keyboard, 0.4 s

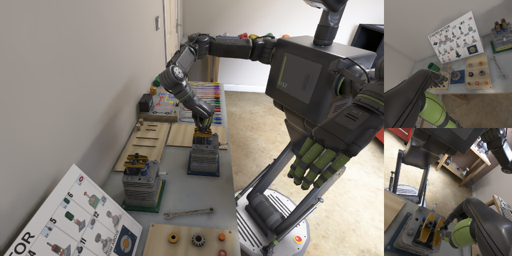R 51 463 683, 4 100 0, 98 -4 -22, 3, tips 16 34 125, 16 58 126, 7 45 63, -10 43 56, -22 42 51. L 260 313 329, 0 100 0, 90 0 43, 96, tips 15 12 123, 21 -106 124, 4 -106 125, -13 -107 122, -28 -104 102. Base. Camera 652, 1 56 83, 100 -2 0

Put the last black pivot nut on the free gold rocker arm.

R> w1 x3
